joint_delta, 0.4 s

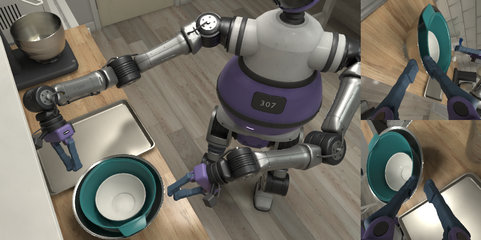R joints 65 49 -19 52 -103 96 2, 621 -517 159, 42 47 -78, -7 -84 -54, 15. L joints 65 -12 -48 61 -126 57 -112, 612 -212 146, 35 -76 -55, 10 -55 83, 13. Torso joints 252. Camera 974 -87 970, -59 -18 -79, -29 96 0

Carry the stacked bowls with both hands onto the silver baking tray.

R483487496503498476502500 L512467498429510468469500
